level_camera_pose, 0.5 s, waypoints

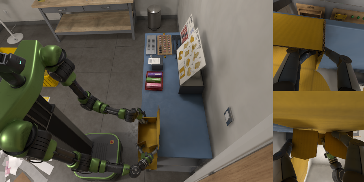R -25 1325 373, 12 44 89, -99 14 7, 126, tips 0 -78 143, 12 42 145, -12 92 137. L -39 1314 575, 46 89 -7, 5 5 100, 7, tips 0 12 142, 12 -12 145, -12 -11 144. Base. Camera 2155, -7 83 55, 100 9 0
R494831343512544589401514507126t500500500i500500500m500500500 L490828394546589493505505600007t500500500i500500500m500500500 B500500500

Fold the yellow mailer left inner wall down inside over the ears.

R493833344513545588401516507126t500476485i500499503m500513490 L490830394545589493505505600000t500483493i500516493m500521489
